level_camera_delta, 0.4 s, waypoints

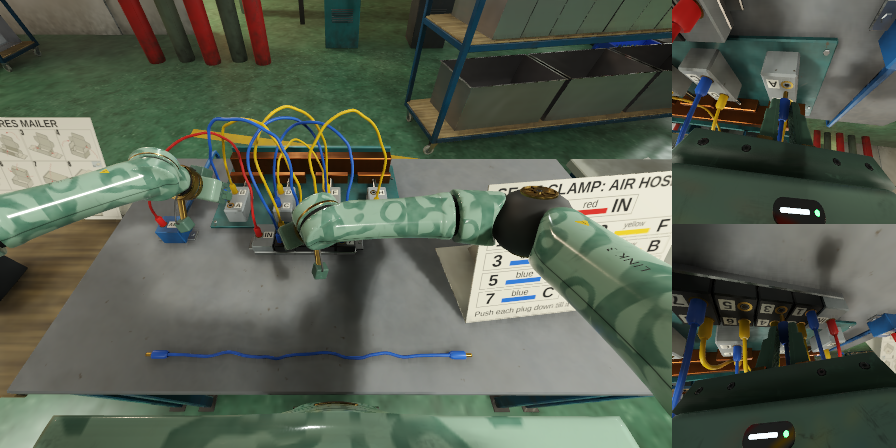R -83 487 360, -29 82 50, -87 -1 -49, 14. L -286 468 463, 15 81 56, -97 0 25, 14. Base. Head 0 52. Camera 571, 0 78 62, 100 0 0

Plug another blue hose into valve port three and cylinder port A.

R500510500500500500486 L500511499500500500486 B500500500 E500500
